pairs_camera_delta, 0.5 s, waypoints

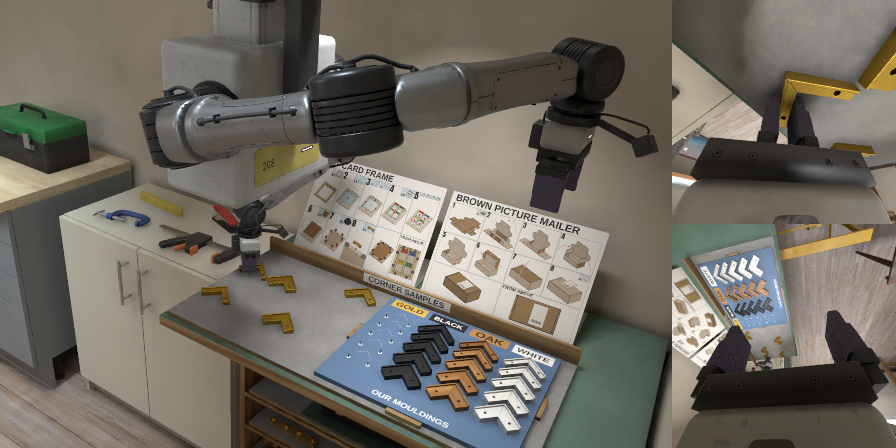R 316 -49 881, -7 90 43, -53 33 -78, 94. L -248 120 1745, -7 90 43, 22 43 -87, 14. Base. Camera 902, 7 -90 -43

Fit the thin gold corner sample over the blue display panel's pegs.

R: position x=+0 y=+0 z=+0 | L: position x=+1 y=-15 z=-7 grip=-14
